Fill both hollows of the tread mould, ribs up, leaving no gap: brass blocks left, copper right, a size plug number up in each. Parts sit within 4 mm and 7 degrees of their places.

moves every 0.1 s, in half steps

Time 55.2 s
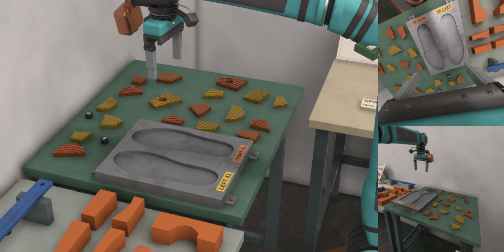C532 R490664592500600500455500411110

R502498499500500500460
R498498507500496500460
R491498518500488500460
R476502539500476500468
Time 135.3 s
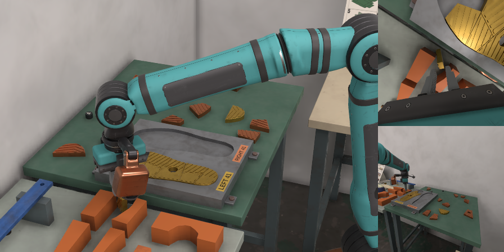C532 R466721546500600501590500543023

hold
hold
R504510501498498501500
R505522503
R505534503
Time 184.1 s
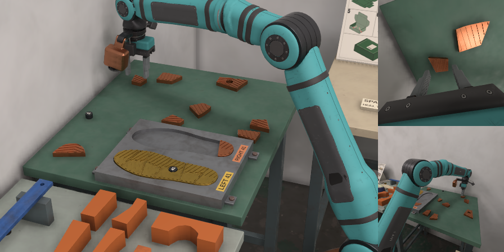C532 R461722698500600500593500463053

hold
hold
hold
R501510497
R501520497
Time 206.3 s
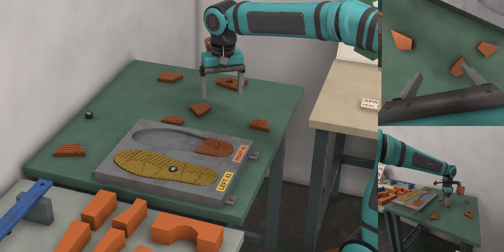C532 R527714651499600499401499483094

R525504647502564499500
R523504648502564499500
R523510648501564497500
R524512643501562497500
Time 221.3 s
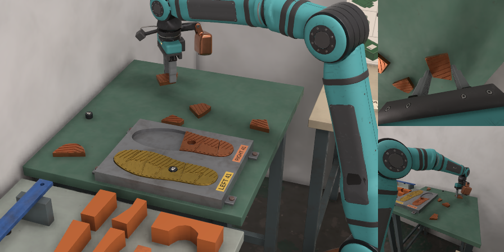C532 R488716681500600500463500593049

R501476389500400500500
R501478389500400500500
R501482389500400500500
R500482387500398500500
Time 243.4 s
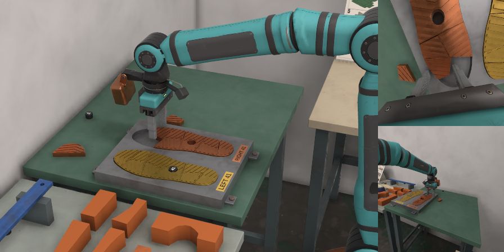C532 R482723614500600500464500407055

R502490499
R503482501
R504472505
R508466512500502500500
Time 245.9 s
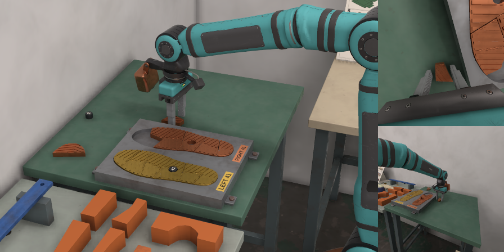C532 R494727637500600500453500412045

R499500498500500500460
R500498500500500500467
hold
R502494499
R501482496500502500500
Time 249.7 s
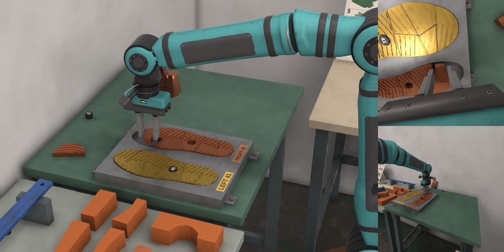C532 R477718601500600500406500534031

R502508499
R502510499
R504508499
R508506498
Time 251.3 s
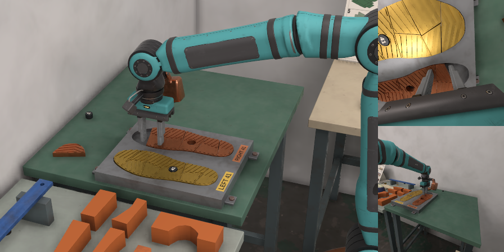C532 R479721600500600500406500534038

R500482500500502500500
R494474500498506501500
R481468500496514501500
R454468500492530502500
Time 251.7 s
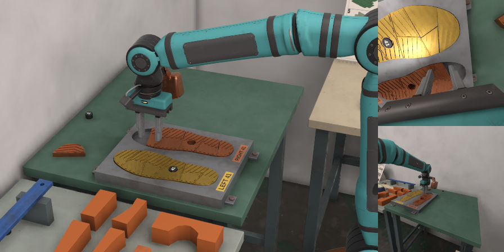C532 R478717600499600499408500538038

R427470502489546505519
R398476502486564509500
R379482502485578511500
R366488500486586515500
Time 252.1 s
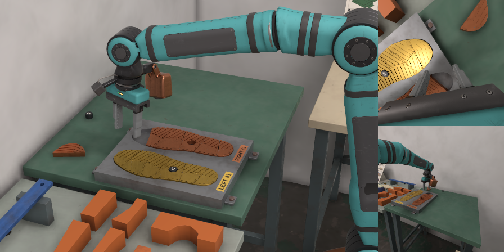C532 R461714600493600493428500569057

R360494500488590516500
R358502500490590516500
R360508502494588514500
R375514501497580509500
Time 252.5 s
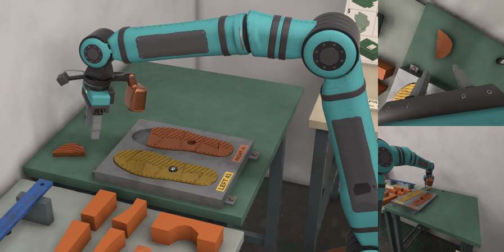C532 R438714600482598495470500596057

R393520500498568507500
R429528501499546504500
R458536500501526504500
R484534501501512502500
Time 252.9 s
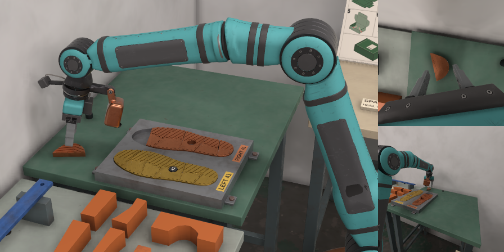C532 R426719600480598499496500600057

R496526499
hold
R503506501
hold
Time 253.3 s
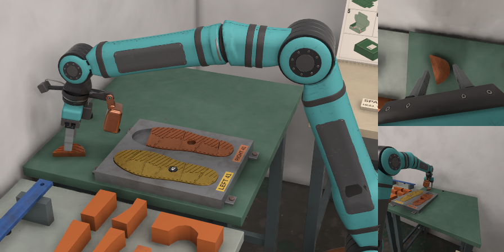C532 R425723600479598500498500600057

hold
hold
R503508501
R503520501500502500500
R502526499
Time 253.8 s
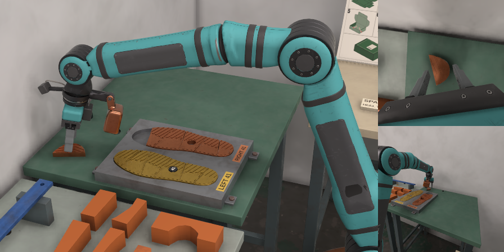C532 R425724600479598500498500600057

R502522499
R502512499
R503504501501500502460
R503500501500500500460
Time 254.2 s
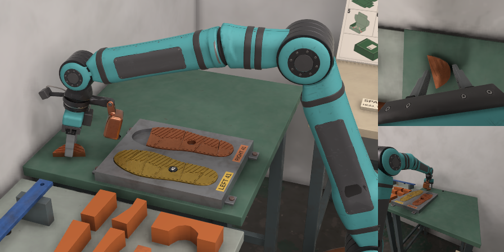C532 R425727600479598500499500600045

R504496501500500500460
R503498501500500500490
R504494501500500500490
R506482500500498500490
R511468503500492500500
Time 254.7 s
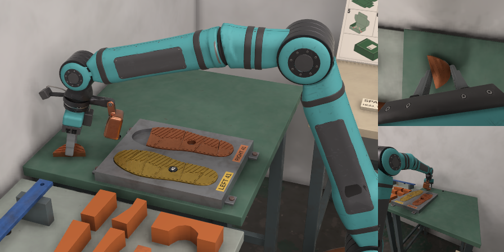C532 R425727600479598500498500600045

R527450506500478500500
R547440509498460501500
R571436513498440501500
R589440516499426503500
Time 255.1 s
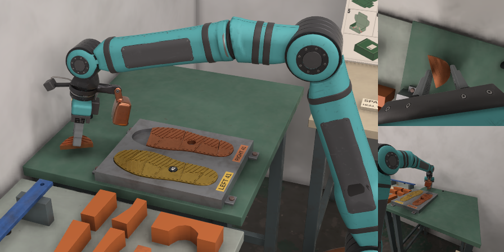C532 R431719601480598496480500598045

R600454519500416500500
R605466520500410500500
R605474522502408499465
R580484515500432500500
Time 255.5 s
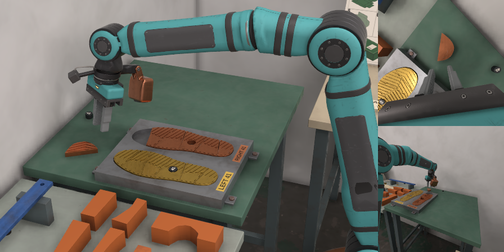C532 R448713604484598487436500576020

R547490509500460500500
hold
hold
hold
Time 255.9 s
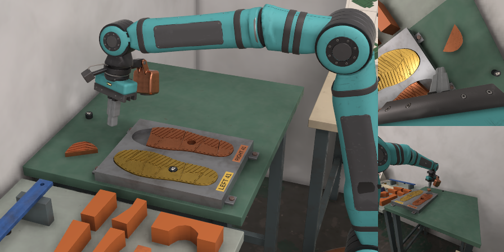C532 R453712606486598484423500564000

hold
hold
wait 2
R493498498500508500540
R480500496500518500540
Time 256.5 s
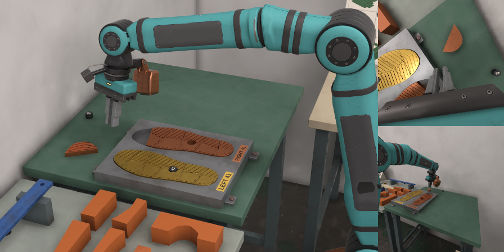C532 R453712605486598484424500566021

R460502494501534497540
R445504490505548494525
R427508487507564489500
R416514486508572487500
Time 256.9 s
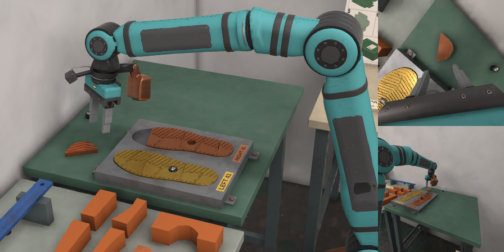C532 R443713604486599491446500584057

R420522485508570485500
R433532487508558485500
R458536492505538490500
R478538496503520495500
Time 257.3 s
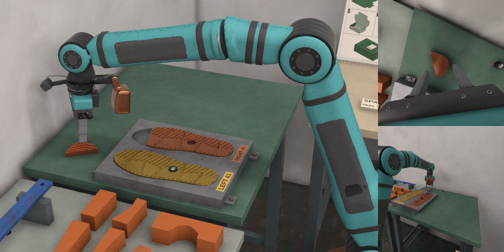C532 R432718602493600498474500597057

R494530500
R500524500
hold
hold
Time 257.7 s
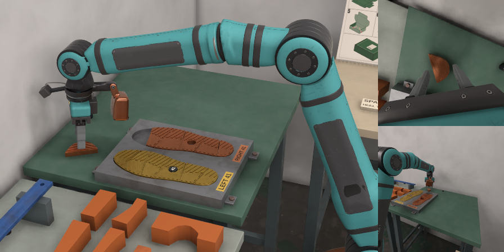C532 R432723602493600498476500597057

hold
hold
R504510501
R504520501
R503526501
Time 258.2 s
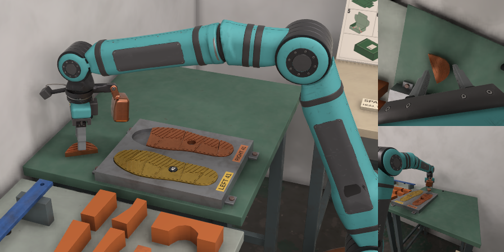C532 R432724602493600498476500597057

R502522499
R502512499
R502504499500500500460
R503498501500500500460
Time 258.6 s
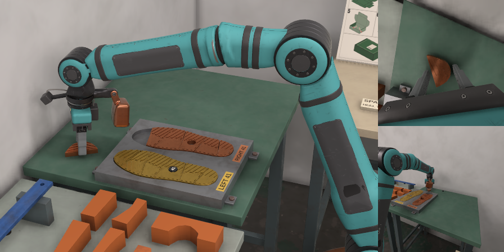C532 R432727602493600498476500597056

R503498501500500500460
R503498501500500500490
R503496501500500500490
R506482500500498500490
R511466503500492500500
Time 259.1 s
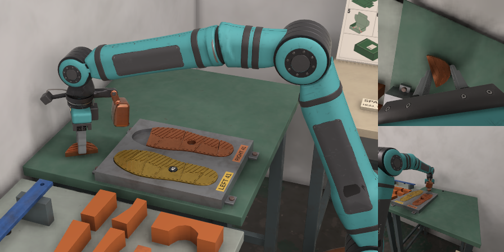C532 R432727602493600498476500597045

R529446506500478500500
R549436508500460500500
R573434513500440500500
R593438517500424500500
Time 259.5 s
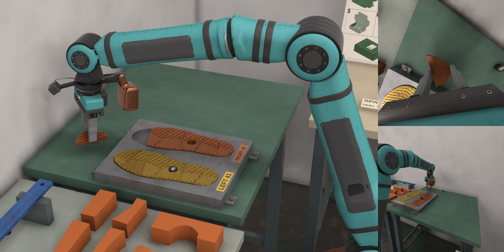C532 R440717603494600497453500588045

R605450520501412502500
R611460520500406500500
R613474519500404500500
R611484520500406500500
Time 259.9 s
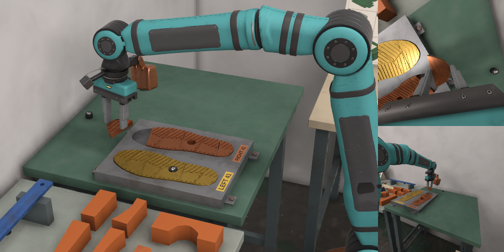C532 R458712607496600494415500552045

R600496517500416500500
R584506516500428500500
R557520509502452499500
R533530506502472499500
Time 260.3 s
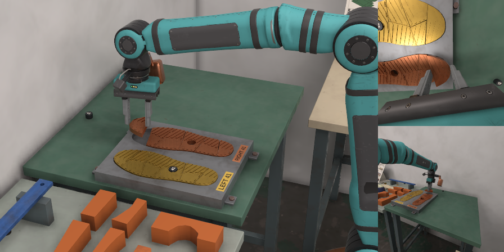C532 R470714609498600493401500516045

R515530502
R506522500
R502510499
R502502499
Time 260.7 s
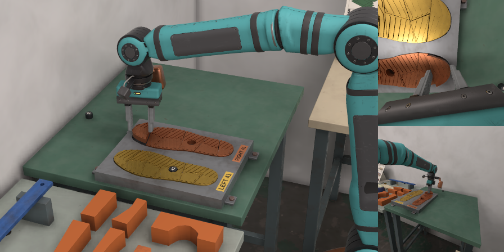C532 R471718609499600493401500513045

hold
hold
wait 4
R502496499500502500500
R501496502500506500500
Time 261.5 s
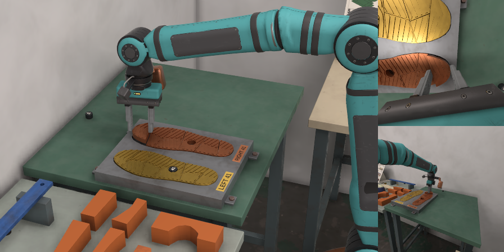C532 R471718609499600493401500514045

R501498502
R501502502
R502504499500502500500
R502506499
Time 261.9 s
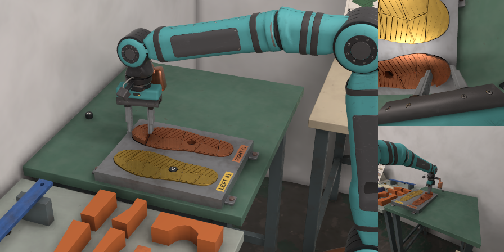C532 R471719609499600493401500516045

R502506499
R502506499
R502496499
hold
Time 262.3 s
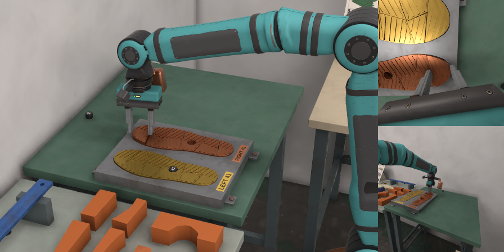C532 R471720609499600493401500516045

hold
hold
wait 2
R502488499
R502484499
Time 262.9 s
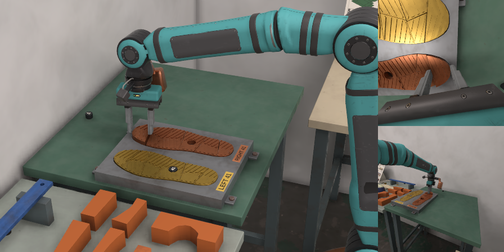C532 R471719609499600493401500517045

R502482499
hold
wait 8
R502498499
R502502499
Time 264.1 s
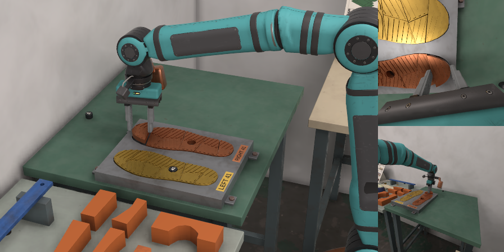C532 R471718609499600493401500517045

R502506499
R502506499
R503506501
R503506501
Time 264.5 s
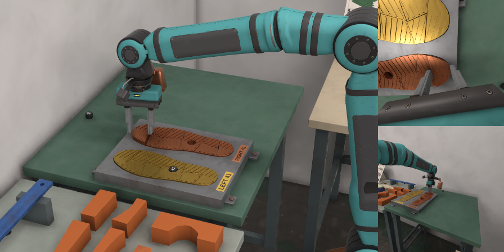C532 R471720609499600493401500517045

R502506499
R502496499
hold
hold
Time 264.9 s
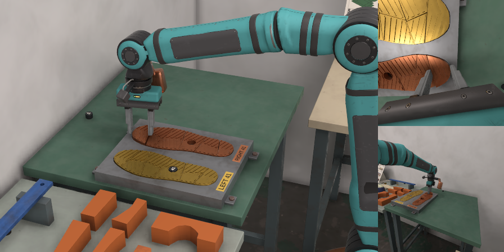C532 R471720609499600493401500517045

hold
hold
hold
R503486501
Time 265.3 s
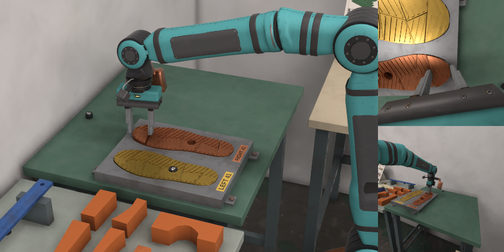C532 R471720609499600493401500517045

R503480501
R502480499
R502486499
hold
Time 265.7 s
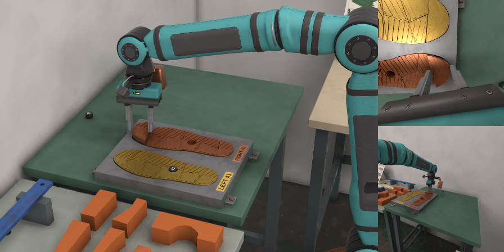C532 R471718609499600493401500517045

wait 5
R502494499498496501500
R501492497492494502500
R501492497490492503500
R501494497
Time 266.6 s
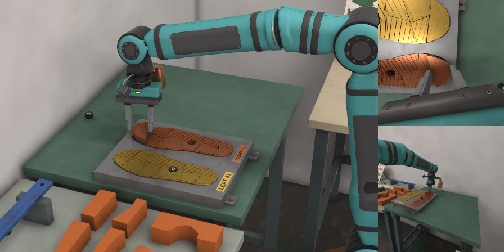C532 R471718609498600490401499514045

R501498497
R502504499
R502508499
R502508499
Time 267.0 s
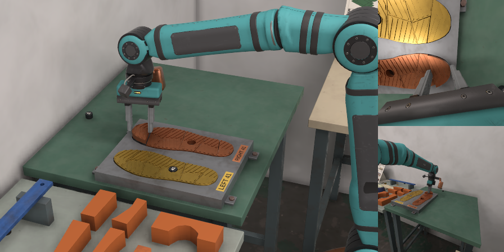C532 R471718609498599489401499513045

R502508499
R502508499
R502506499
hold
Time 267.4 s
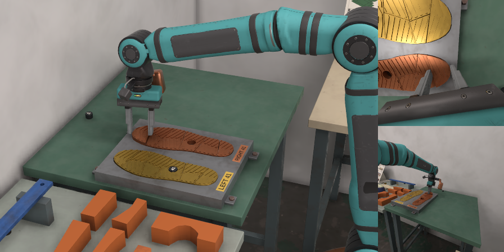C532 R471720609498599489401499513045

hold
hold
R502498499500500500510
R502498499500500500507
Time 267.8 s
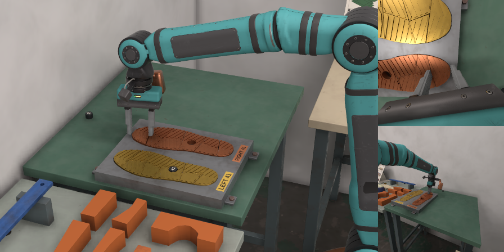C532 R471721609498599489401499513055

R502498499
R502492499
R503482501
R495472506501500502500
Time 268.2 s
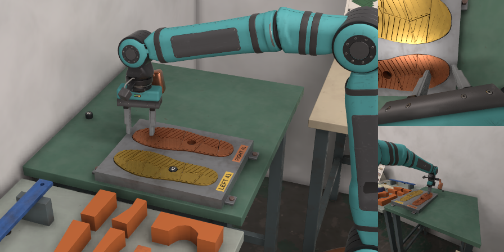C532 R471720609498599489401499513052

R488468514503502503500
R468468531504504507500
R446472550507508510482
R423476570510510513500
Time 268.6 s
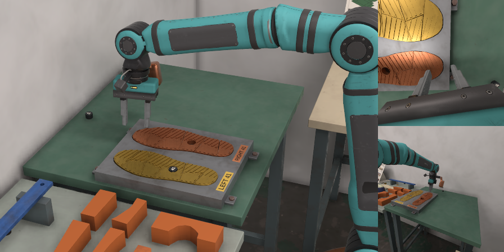C532 R467715613495599491401496514037

R407484585513512515500
R397490593514512517500
R392496597515512516500
R392504597513512515500
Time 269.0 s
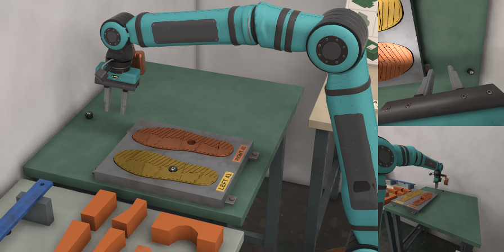C532 R453713625487599497403488520034

R394510596512512513500
R404518589507512508500
R420524573506510505500
R448532548
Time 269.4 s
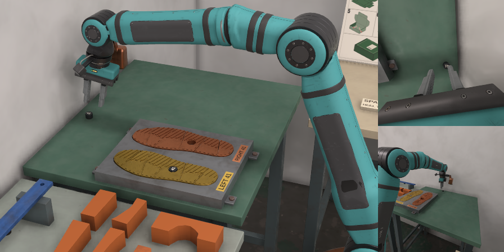C532 R434716642482598504405481526034

R472536525
R492532509
R499522503
R502512499
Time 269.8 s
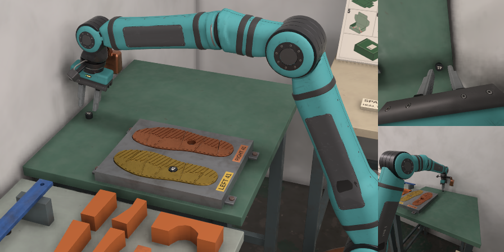C532 R431722645481598505406480527034

hold
hold
R502498499
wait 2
R502510499
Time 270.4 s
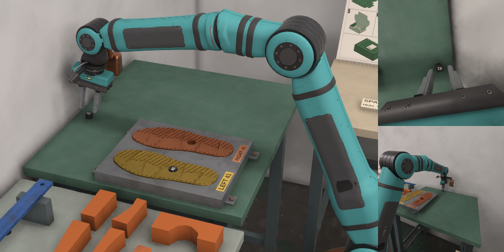C532 R430723645481598506406480527034

R502520499
R502526499
R502520499
R502512499
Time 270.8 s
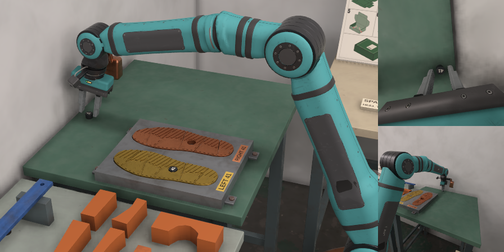C532 R430726645481598506406480527034

R502504499501500502466
hold
hold
hold
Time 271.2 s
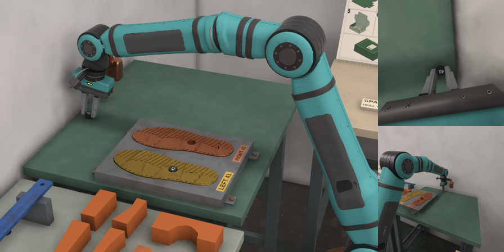C532 R430727645480598506406480527020

R502496499
R507486496500498500500
R516470491500492500500
R535456479500478500500
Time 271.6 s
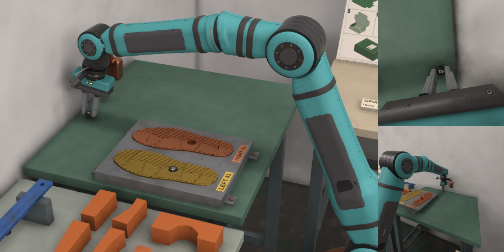C532 R431726645481598506405480526020

R558448465500462500500
R583448451499444498500
R605452440499432498500
R617458432499424496500
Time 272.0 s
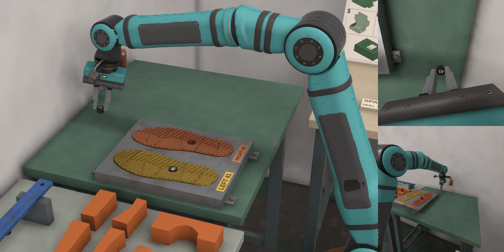C532 R440719639480598501402480504020

R622466428501420496500
R622472427500418494500
R621478425502416493500
R623482424502416493500
